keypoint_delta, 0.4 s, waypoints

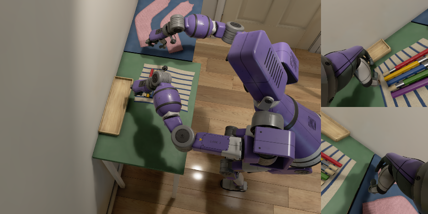R -42 1343 1006, 0 100 0, -98 0 22, 16, tips 17 25 106, 17 68 108, 7 44 74, -10 41 66. L -114 1346 728, -1 100 0, 98 1 -21, 16, tips 17 -25 106, 17 -68 107, 6 -44 74, -10 -40 66. Base. Camera 1402, -1 90 43, 100 2 0

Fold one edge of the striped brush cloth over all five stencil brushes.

R499502502504500498496500500t500500500i500499500m500500500r500500500 L499501502496500500505501498t500499500i500500500m500500500r500500500 B515484500
